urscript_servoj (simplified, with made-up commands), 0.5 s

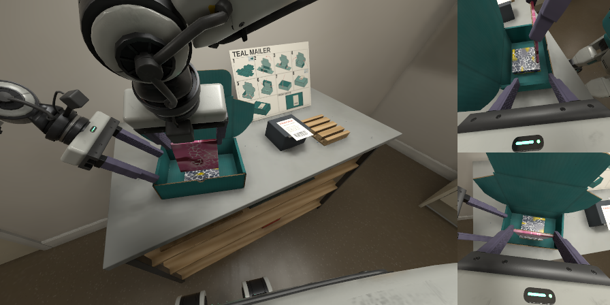R joints 138 7 -107 109 -78 71 99, 425 20 183, 50 -1 -86, -2 -100 0, 108. L joints 95 60 -93 104 -56 64 -53, 448 138 95, 0 -65 -76, -100 0 0, 80. Torso joints 249. Base. Head -10 46. Camera 148 -14 419, 69 -12 -72, -17 -98 0
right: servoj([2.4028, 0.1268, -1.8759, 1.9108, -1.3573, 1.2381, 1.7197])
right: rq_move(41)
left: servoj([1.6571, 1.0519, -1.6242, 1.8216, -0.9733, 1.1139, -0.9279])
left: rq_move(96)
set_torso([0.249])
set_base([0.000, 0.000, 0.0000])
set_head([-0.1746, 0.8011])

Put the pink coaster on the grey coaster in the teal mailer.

right: servoj([2.2839, 0.0927, -1.9854, 1.8567, -1.4912, 1.1504, 1.7254])
right: rq_move(50)
left: servoj([1.6519, 1.0474, -1.6308, 1.8200, -0.9851, 1.1105, -0.9320])
set_base([0.000, 0.000, -0.0001])
set_head([-0.1723, 0.8013])
